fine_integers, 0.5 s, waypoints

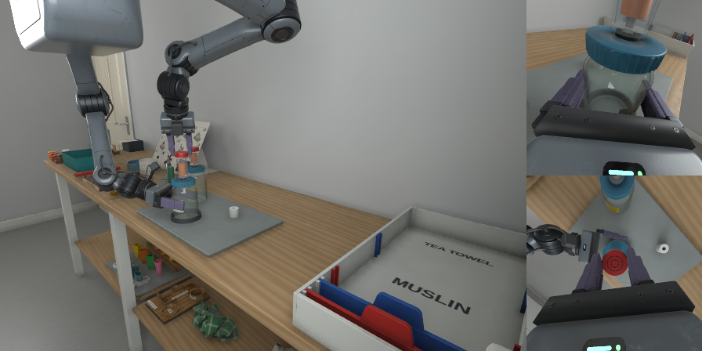R 256 56 239, 21 29 -93, 81 -58 0, 41. L 257 46 73, 54 -83 -17, -84 -54 0, 86. Camera -228 -781 416, 69 67 -27, 70 -71 0
25648,5598,23870,-26074,-13429,-4860,4130,25735,4577,7330,17794,-9686,14963,8625

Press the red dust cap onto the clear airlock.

25624,5606,21336,-26070,-13434,-4863,3121,25756,4555,7324,17810,-9682,14953,7000
